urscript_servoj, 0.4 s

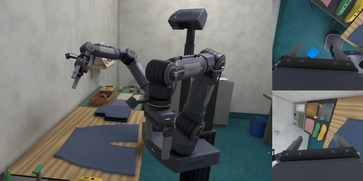R joints 31 27 58 72 -16 64 28, 568 -144 455, 40 57 -72, -4 -77 -63, 110. L joints 20 6 -6 76 -17 90 -27, 371 470 390, 0 0 -100, 0 -100 0, 110. Torso joints 553. Base. Camera 634 986 716, -33 -90 -26, -94 34 4
servoj([0.5442, 0.4684, 1.0171, 1.2548, -0.2724, 1.1246, 0.4845]) # right
rq_move(0) # right
servoj([0.3468, 0.0989, -0.1083, 1.3221, -0.3022, 1.5632, -0.4755]) # left
rq_move(0) # left
set_torso([0.553])
set_base([0.000, 0.000, 0.0000])

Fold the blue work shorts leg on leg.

servoj([0.3206, 0.6563, 0.6179, 1.1494, -0.2204, 1.1395, 0.4922]) # right
servoj([0.3466, 0.0983, -0.1082, 1.3197, -0.3019, 1.5667, -0.4763]) # left
set_torso([0.552])
set_base([0.000, 0.000, 0.0001])
